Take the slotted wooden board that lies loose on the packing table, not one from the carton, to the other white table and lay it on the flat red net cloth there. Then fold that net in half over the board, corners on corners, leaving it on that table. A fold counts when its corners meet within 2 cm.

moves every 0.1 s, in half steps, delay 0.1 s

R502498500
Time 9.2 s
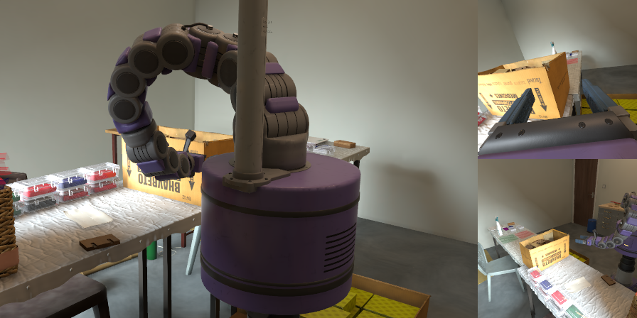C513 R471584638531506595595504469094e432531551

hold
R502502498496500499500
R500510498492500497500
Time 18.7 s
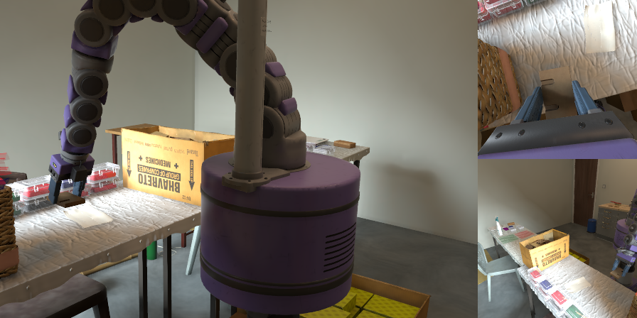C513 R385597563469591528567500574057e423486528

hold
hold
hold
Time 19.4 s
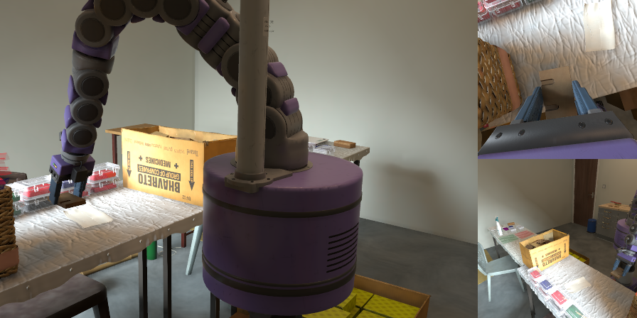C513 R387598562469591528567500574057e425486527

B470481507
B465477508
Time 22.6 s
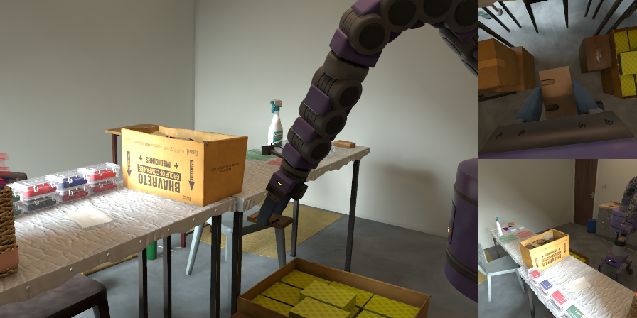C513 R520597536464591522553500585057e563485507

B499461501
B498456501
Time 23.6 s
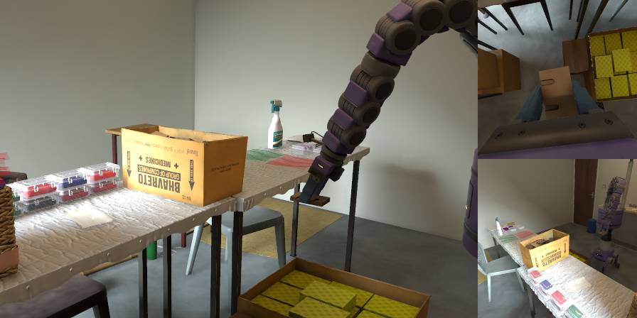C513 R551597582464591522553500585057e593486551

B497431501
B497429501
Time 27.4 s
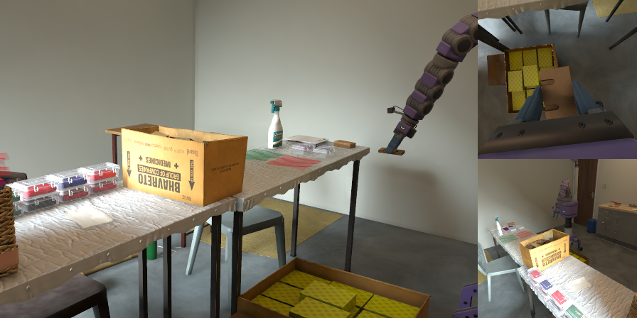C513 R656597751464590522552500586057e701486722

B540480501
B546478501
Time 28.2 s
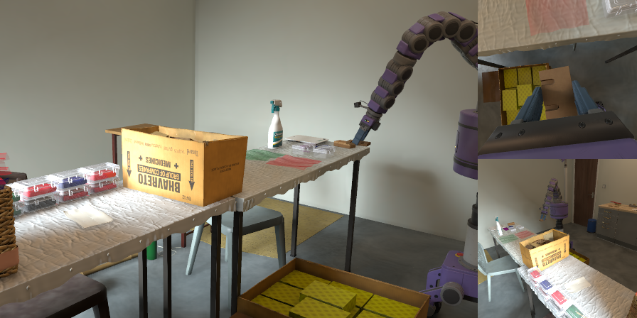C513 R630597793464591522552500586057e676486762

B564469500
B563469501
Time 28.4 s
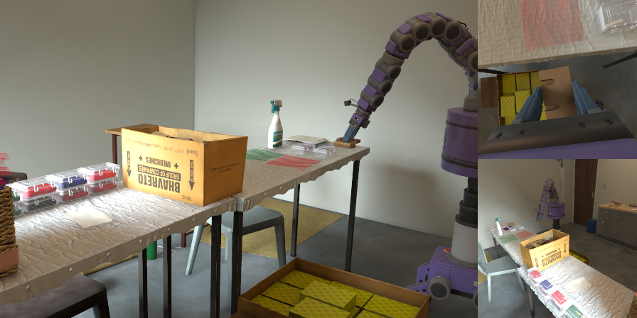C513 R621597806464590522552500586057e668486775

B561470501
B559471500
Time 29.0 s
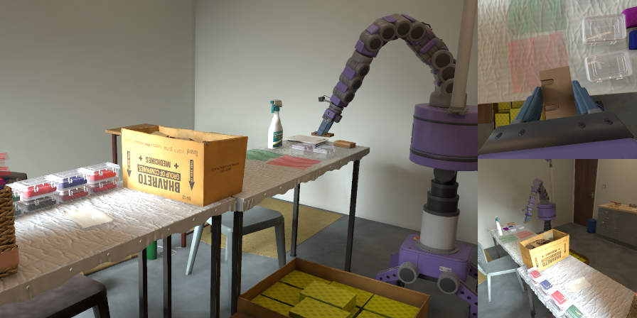C513 R599597841464591522551500586057e644486810

B536482500
B530485500
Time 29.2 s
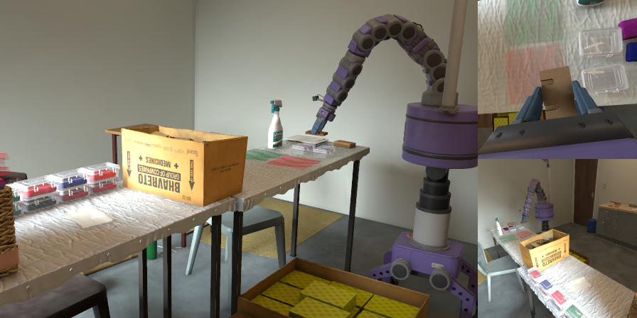C513 R593598849464591522551500586057e638486819

B524489500
B517492500
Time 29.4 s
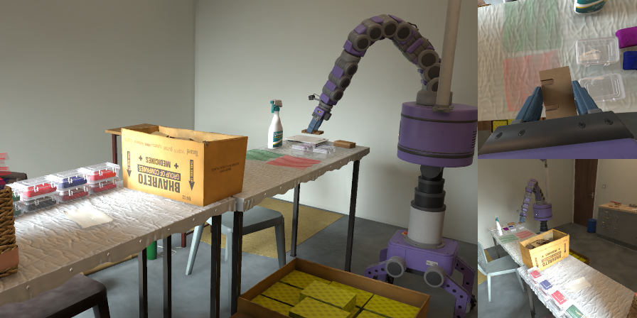C513 R589597855464591522551500586057e634486825

B510495500
hold
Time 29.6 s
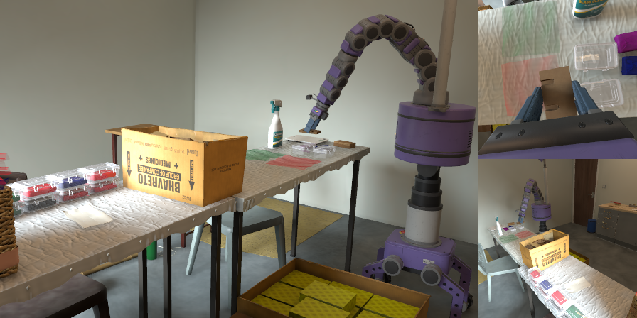C513 R587597858464591522551500586057e632486829

hold
hold
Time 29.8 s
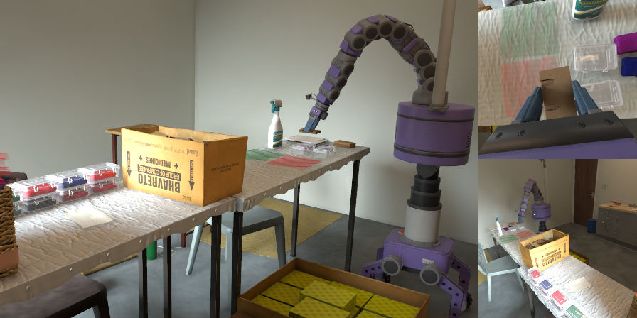C513 R587597858463591522551500586057e631486830

hold
hold
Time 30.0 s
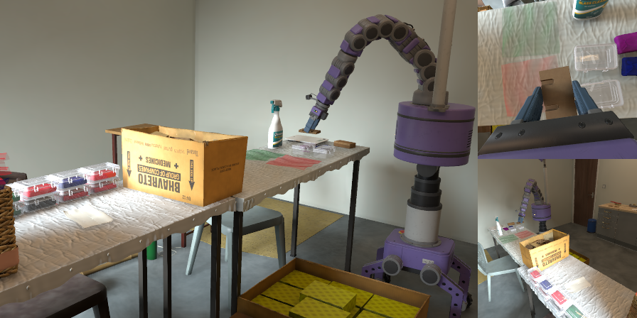C513 R587597858464590522551500586057e631486830

hold
R499506497
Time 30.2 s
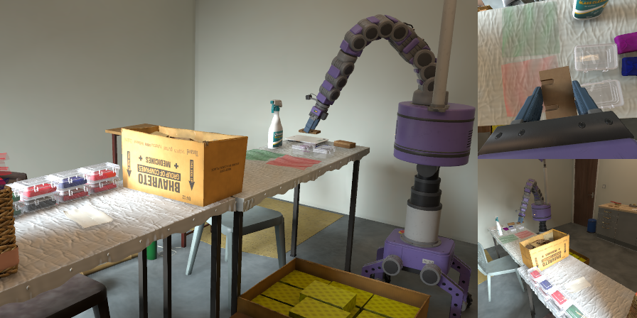C513 R587597858464590522551500586057e631486830

R492518493
R482536485
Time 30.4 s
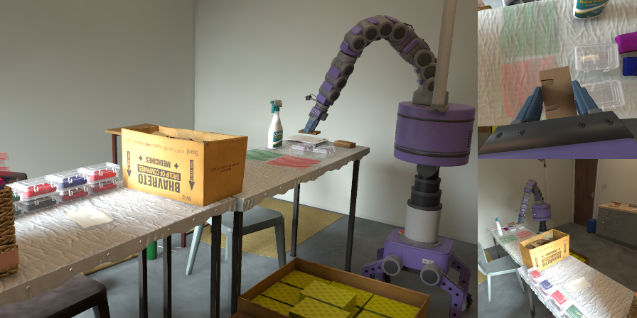C513 R587599857464591522551500586057e631487830

R473552475500502500500
R467572467
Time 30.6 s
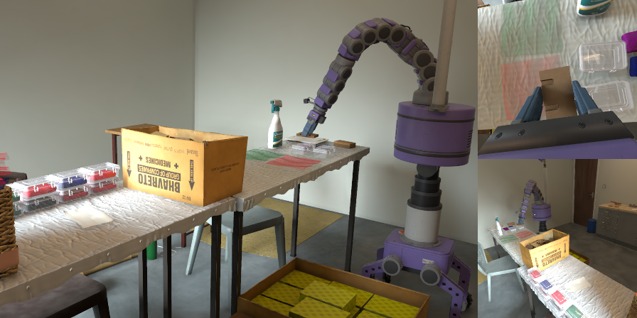C513 R584603856464590522552500586057e629491829

R461580465499502502500
R469580468
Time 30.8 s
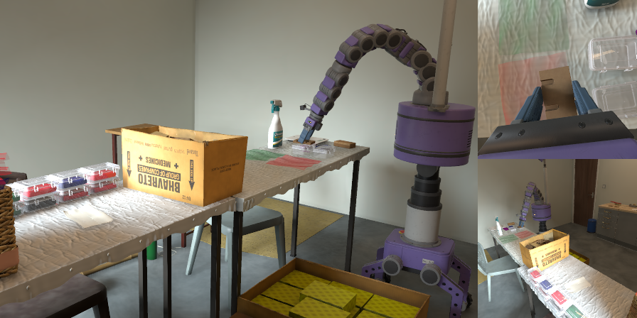C513 R579612852465591523552499585057e626499826

R476572472
R491558482497500501500
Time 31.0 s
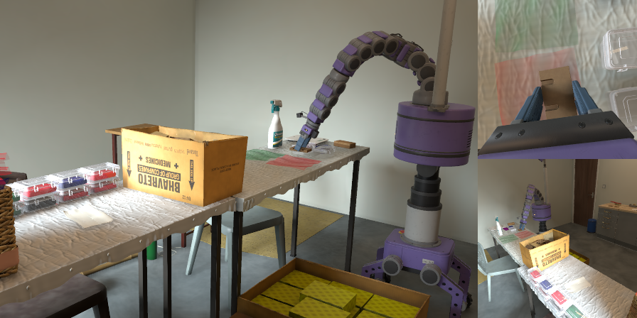C513 R575621849464590523553499585057e625508825

R499540491e503548527
R505530498e499534521
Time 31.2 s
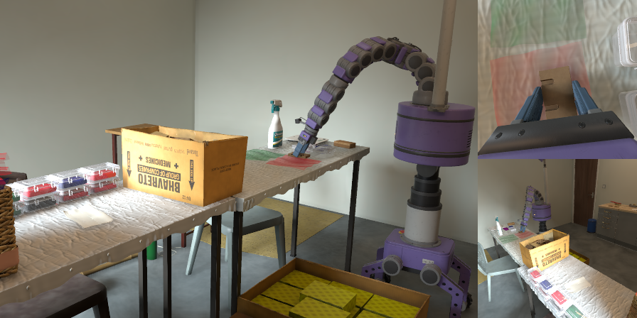C513 R574627847464591523553500585057e626516827

R501520498500500500517
R502510501
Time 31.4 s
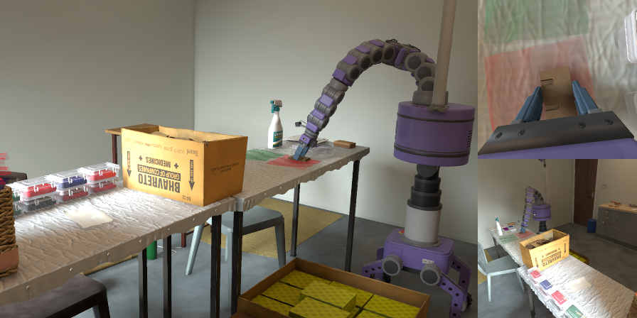C513 R574630847464591522553500585057e626520829

hold
hold
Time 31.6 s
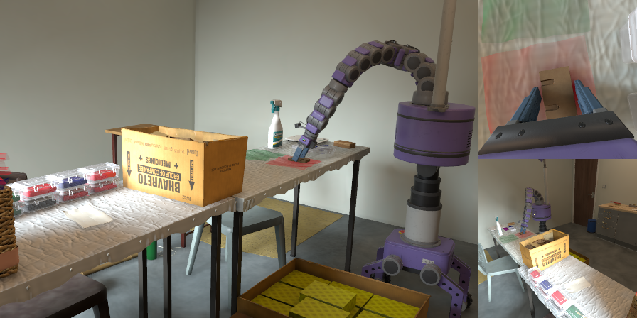C513 R574631847464591523553500585071e626521831

R504494501
R506486502
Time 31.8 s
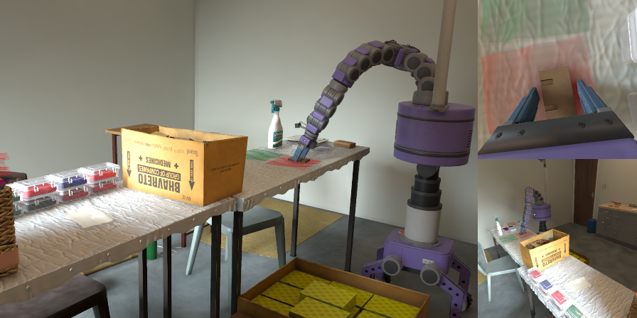C513 R574631847464591523553500585074e626521831

R506474500
R505454491
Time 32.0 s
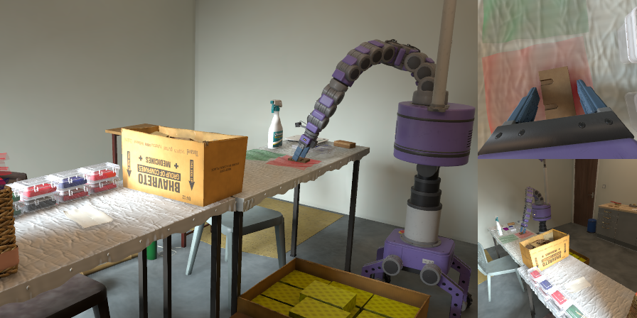C513 R575630847464591523553500585074e626520830

R497436478499500502466
R485442452
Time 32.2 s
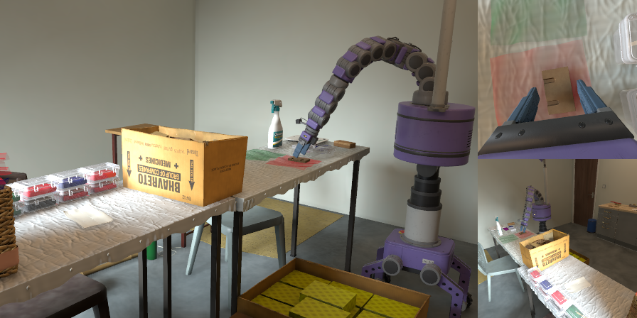C513 R575624846464591522553500585074e625516826

R465456424
R454466414
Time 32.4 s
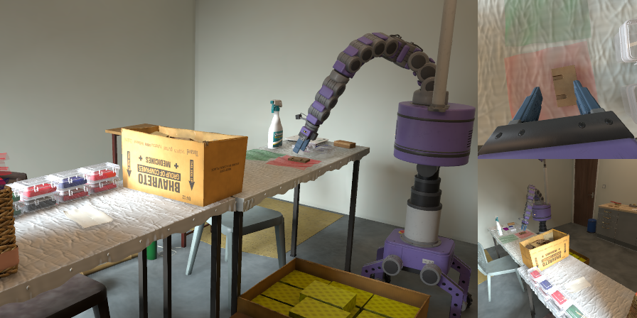C513 R572619840464591522553501585057e624510821

R454470414
R461476425
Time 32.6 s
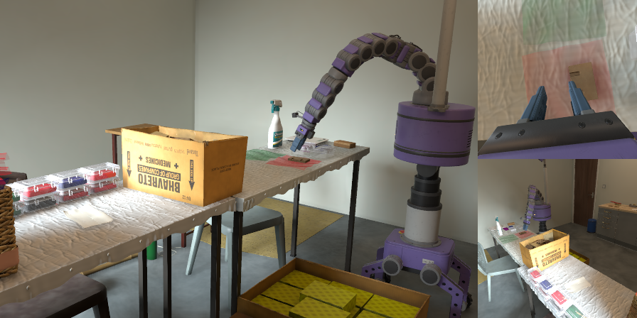C513 R567616830464591522553500585040e622508816

R466480433500500500500
R478486454
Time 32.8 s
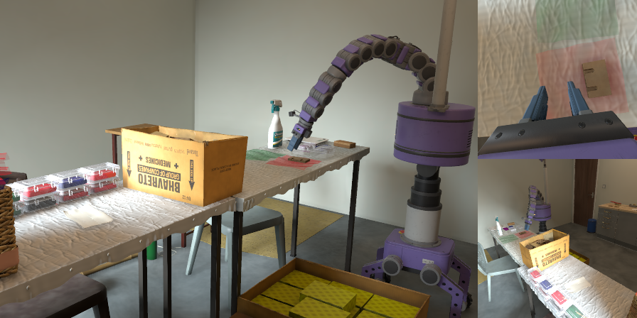C513 R563614822464591522553500585040e621508812

R486488474
R495492490
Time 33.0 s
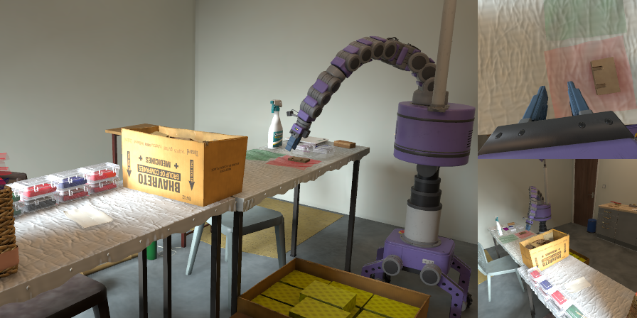C513 R560613817464591523553500585040e620508810

R501494498
hold
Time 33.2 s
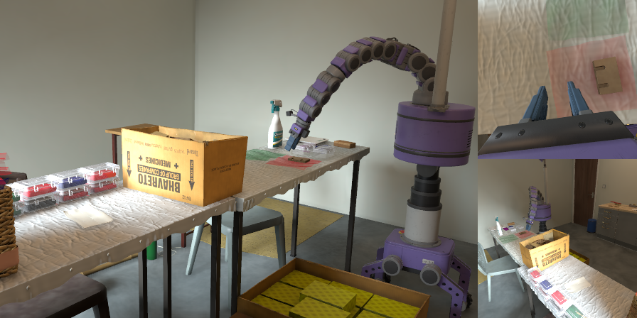C513 R560612816464591522553500585040e620509809

hold
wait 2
R497506501500500500495
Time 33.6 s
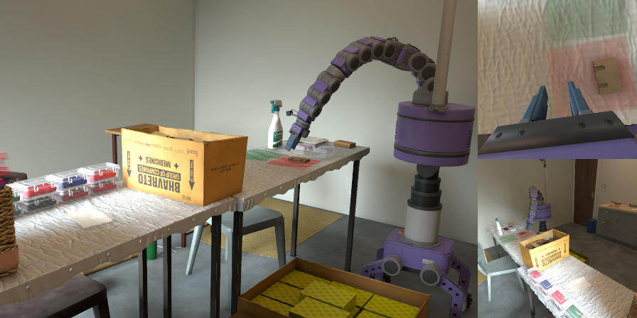C513 R560612816464591522553500585040e620508809

R490518499
R480536497498500499500
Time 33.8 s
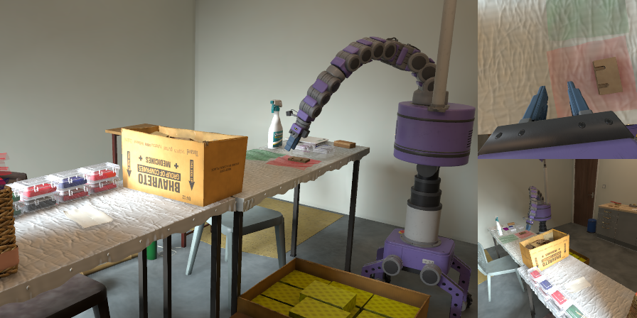C513 R559613816464591523553500585036e620509810

R474554495499498497500
R477558498
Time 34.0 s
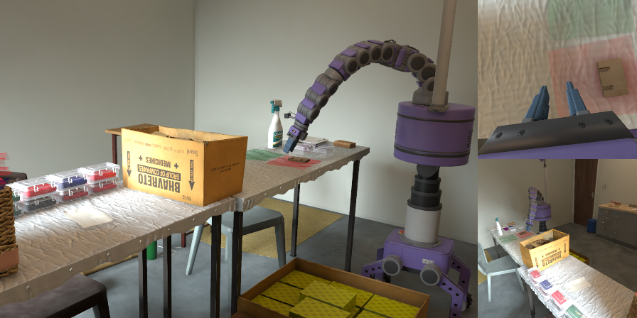C513 R557617816465591522553500584035e618514812

R487552500
R494536498
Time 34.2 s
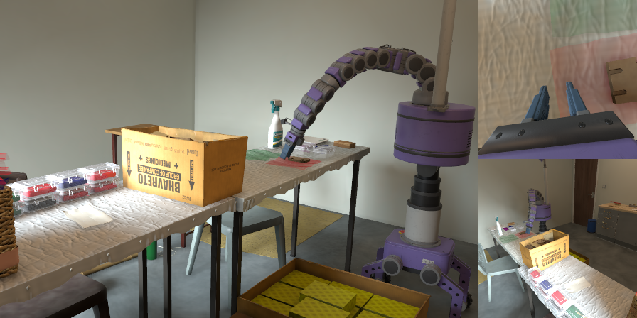C513 R554624816466591522553499585035e615522814

R501528498497500501500
R502520501
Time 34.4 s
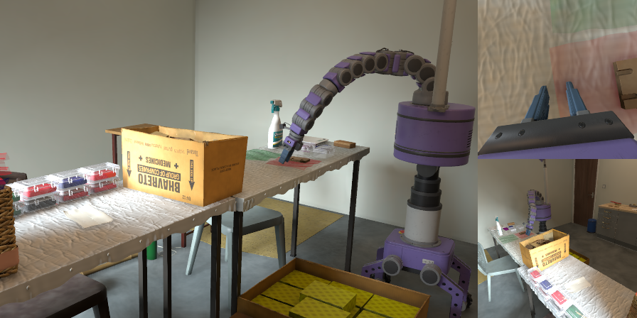C513 R553629816466591522553499585035e614527815

R504516499
R504508499
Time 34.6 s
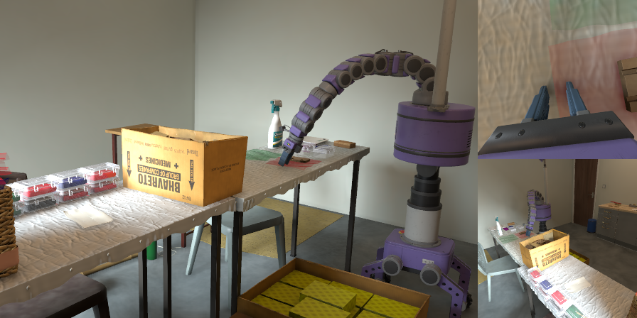C513 R553631816466591521553500585035e613529816

hold
hold
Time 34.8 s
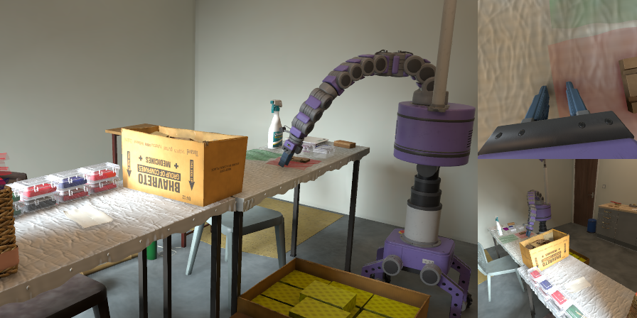C513 R553632816465591522553500585035e613530816

R505504504500500500491
R506502506500500500482
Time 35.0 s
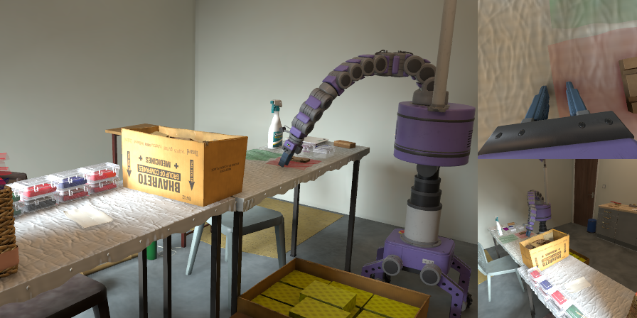C513 R553632816465591522553500585035e613530816

R507502509
R508502507498500499485
